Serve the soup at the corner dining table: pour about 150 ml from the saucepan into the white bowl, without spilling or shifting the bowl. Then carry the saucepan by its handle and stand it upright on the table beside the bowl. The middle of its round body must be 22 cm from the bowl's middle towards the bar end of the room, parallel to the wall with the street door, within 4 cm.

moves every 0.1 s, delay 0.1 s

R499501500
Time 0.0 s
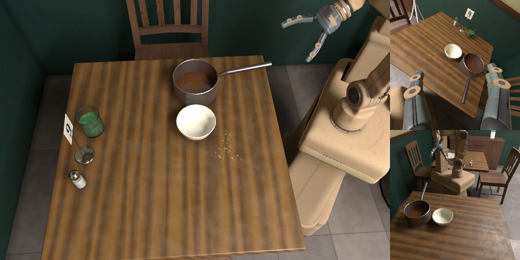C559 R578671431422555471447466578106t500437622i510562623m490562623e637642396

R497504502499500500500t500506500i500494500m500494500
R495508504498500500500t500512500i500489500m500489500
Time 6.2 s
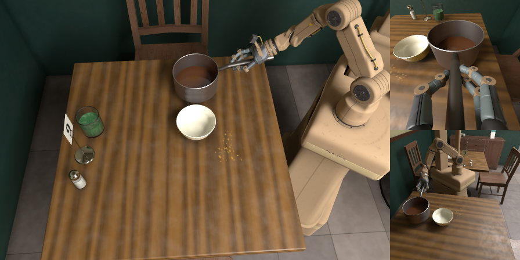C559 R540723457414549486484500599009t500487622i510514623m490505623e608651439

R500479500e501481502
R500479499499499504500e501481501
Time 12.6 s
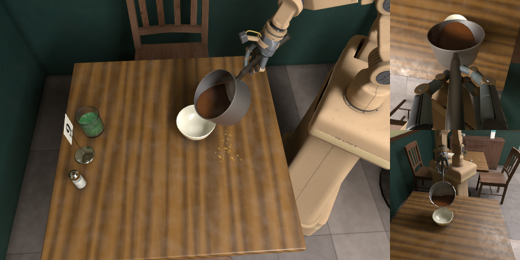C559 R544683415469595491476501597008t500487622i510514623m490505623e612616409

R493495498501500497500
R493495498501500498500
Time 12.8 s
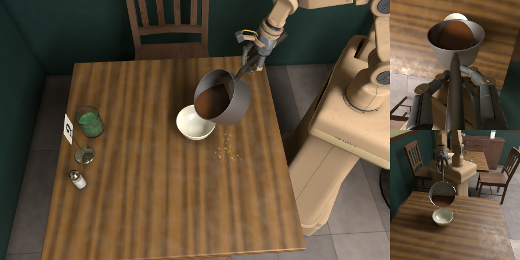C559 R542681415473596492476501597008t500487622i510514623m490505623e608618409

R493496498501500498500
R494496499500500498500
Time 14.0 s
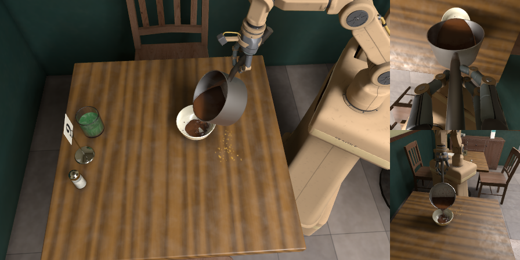C559 R536679413487599495476502597008t500487622i510514623m490505623e596627409

R497499499500500500500
R497498499500500499500
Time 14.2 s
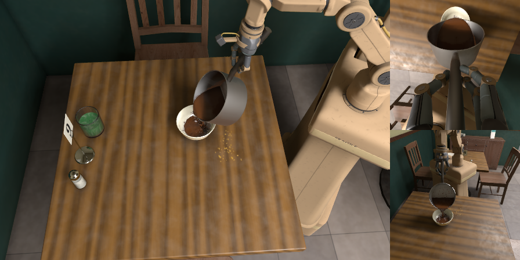C559 R535679413488599496476501597008t500487622i510514623m490505623e594628409

R497498499
R498499499500500500500
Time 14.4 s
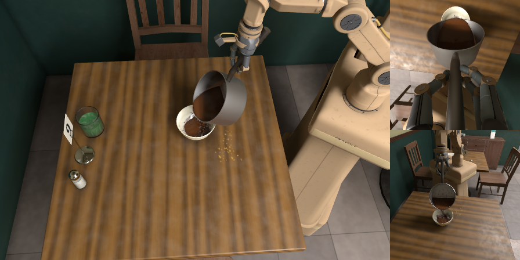C559 R534679413490599496476501597008t500487622i510514623m490505623e593630409

R499499500
R499499500
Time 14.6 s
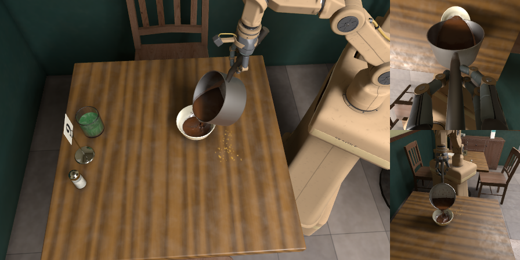C559 R534679413490599496476501597008t500487622i510514623m490505623e592630409

R499499500
R499499500500500500500
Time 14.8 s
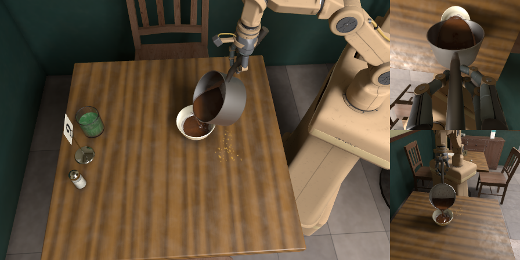C559 R534679413490599496476501597008t500487622i510514623m490505623e592631409

hold
hold
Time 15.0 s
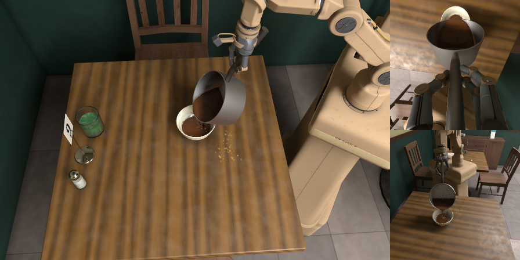C559 R534679413491600496476501597008t500487622i510514623m490505623e591631409

hold
hold
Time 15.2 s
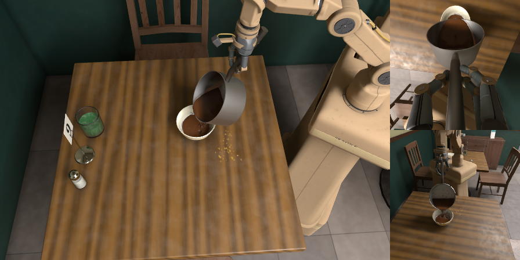C559 R534679413491600496476501597008t500487622i510514623m490505623e591631409

hold
hold
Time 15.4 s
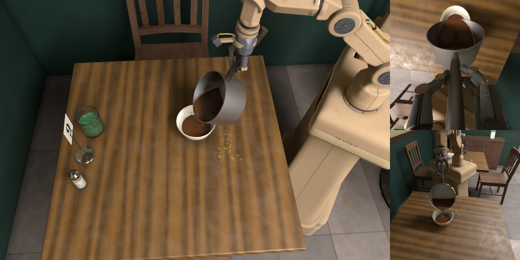C559 R534679413491600496476501597008t500487622i510514623m490505623e591631409

hold
hold
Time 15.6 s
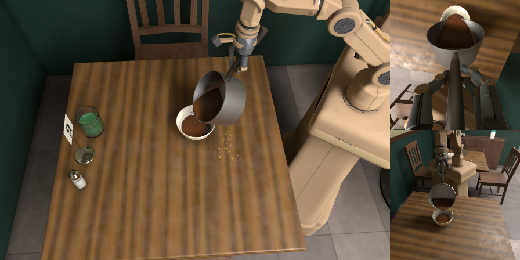C559 R534679413491600496476501597008t500487622i510514623m490505623e591631409

hold
hold
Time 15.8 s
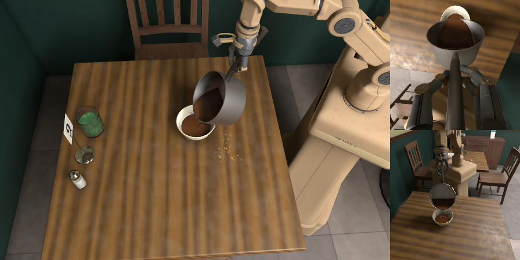C559 R534679413491600496476501597008t500487622i510514623m490505623e591631409

hold
hold
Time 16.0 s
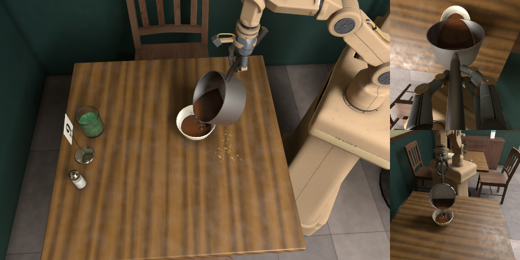C559 R534679413491600496476501597008t500487622i510514623m490505623e591631409

hold
hold
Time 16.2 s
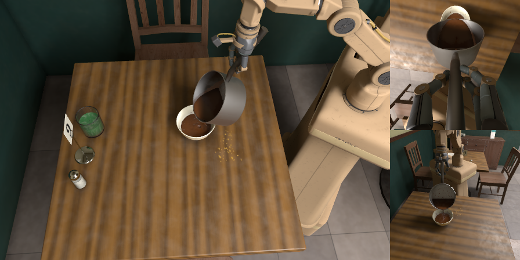C559 R534679413491600496476501597008t500487622i510514623m490505623e591631409

hold
hold
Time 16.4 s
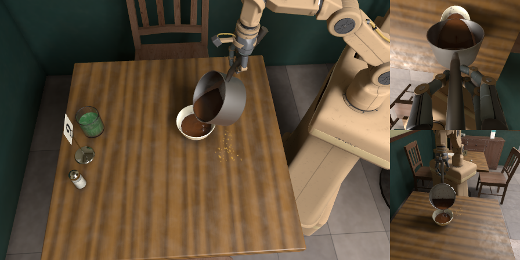C559 R534679413491600496476501597008t500487622i510514623m490505623e591631409

R502499500499500502500
R504499500499500503500i500478489m500488493
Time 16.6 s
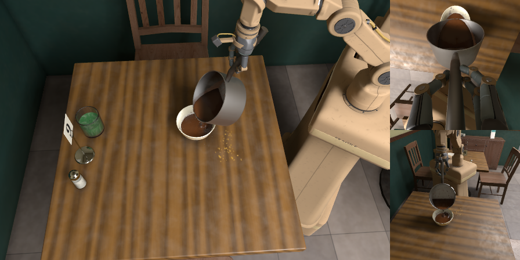C559 R534679413491600496476501597008t500487622i510514623m490505623e591631409

R506499501499500504500
R508499501499500505500
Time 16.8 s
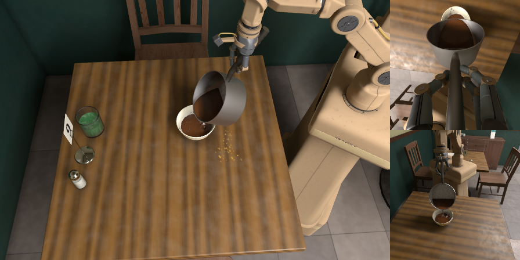C559 R535679413489599496476502597008t500487622i510514623m490505623e595628409

R511500502499500506500
R513502503499500508500
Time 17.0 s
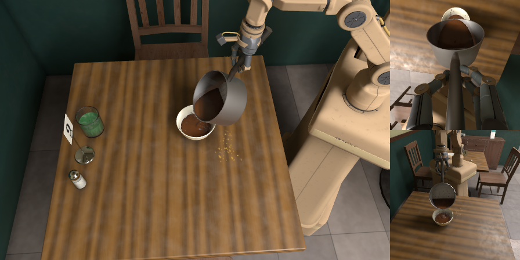C559 R536679413485599495476502597008t500487622i510514623m490505623e599624409

R514504503498500509500
R515506502498500510500
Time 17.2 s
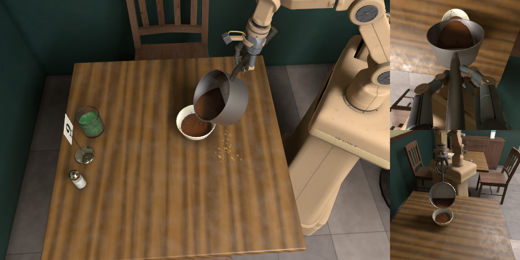C559 R539680414479598494476501597008t500487622i510514623m490505623e605620409

R515507502498500510500
R515508503498500510500
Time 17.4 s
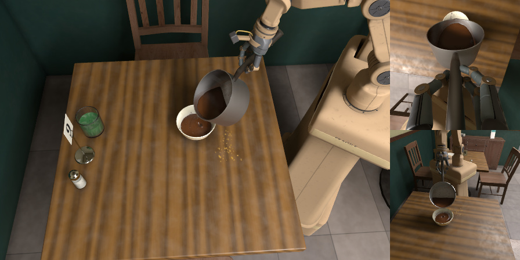C559 R542681415474596493476501597008t500487622i510514623m490505623e608618409

R514509503498500511500
R512509502498500511500
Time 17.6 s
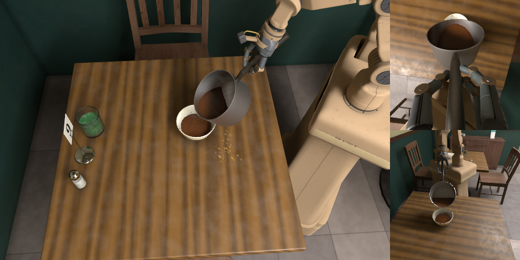C559 R545684415466593490476501597008t500487622i510514623m490505623e616615409

R511508502498499510500
R510508503498500508500
